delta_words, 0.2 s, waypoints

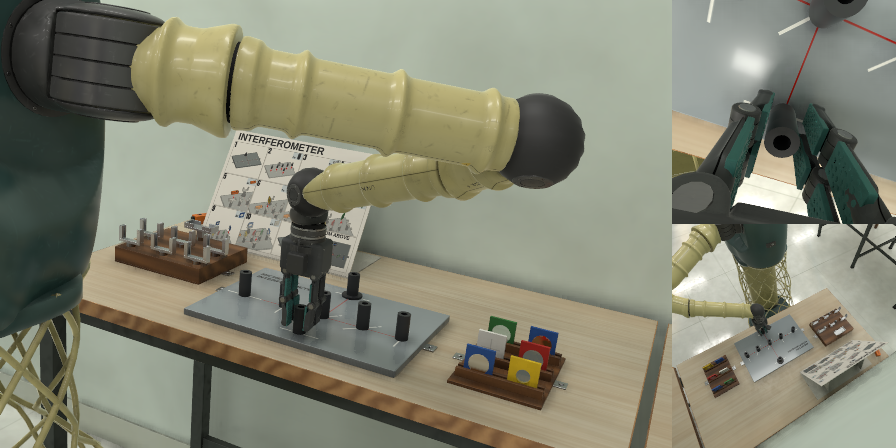R -15 549 1290, 0 100 0, 92 0 -38, 30. Base. Camera 590, 2 28 96, 100 -9 0

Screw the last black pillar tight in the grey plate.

R left 1 up 1 cw 14 close 17 B500500500
